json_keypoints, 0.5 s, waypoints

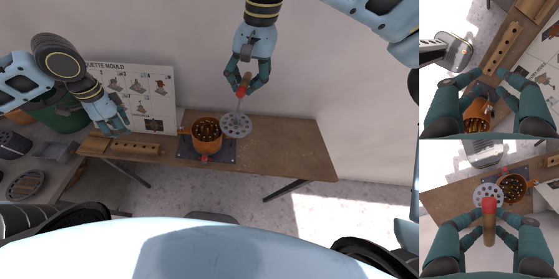R 451 -43 1137, 0 0 -100, 25 97 0, 17, tips 19 -16 130, 19 17 130, -19 16 130, -19 -16 130. L 362 326 1007, 0 0 -100, 86 50 0, 24, tips 19 20 131, 19 -20 131, -19 -20 131, -19 20 131. Base. Head 7 57. Camera 123 10 1369, 53 6 -84, 12 -99 0
{"right": {"points": [450.9, -42.3, 1257.4, 446.0, -60.5, 1137.5, 455.2, -25.2, 1137.3], "thumb": [18.7, -16.2, 129.9], "index": [18.6, 16.5, 130.2], "middle": [-18.6, 16.2, 130.4], "ring": [-18.6, -16.4, 130.2]}, "left": {"points": [361.5, 325.9, 1126.9, 380.4, 337.4, 1007.0, 342.6, 315.4, 1006.9], "thumb": [18.9, 19.9, 131.2], "index": [18.6, -19.9, 131.4], "middle": [-18.6, -20.5, 130.6], "ring": [-18.6, 20.5, 131.1]}, "base": [0.0, 0.0, 0.000], "head": [0.119, 1.002]}

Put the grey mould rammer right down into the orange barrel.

{"right": {"points": [449.6, 58.8, 1253.0, 450.0, 48.6, 1133.0, 450.1, 70.1, 1133.1], "thumb": [18.7, -1.7, 123.9], "index": [19.6, -6.5, 119.2], "middle": [-18.6, -7.7, 119.0], "ring": [-17.6, 7.5, 118.3]}, "left": {"points": [360.6, 326.7, 1127.3, 379.7, 338.1, 1007.3, 341.7, 315.9, 1007.2], "thumb": [19.0, 20.8, 131.1], "index": [18.6, -19.8, 131.4], "middle": [-18.6, -20.6, 130.5], "ring": [-18.6, 20.1, 131.0]}, "base": [-0.1, -0.1, 0.000]}
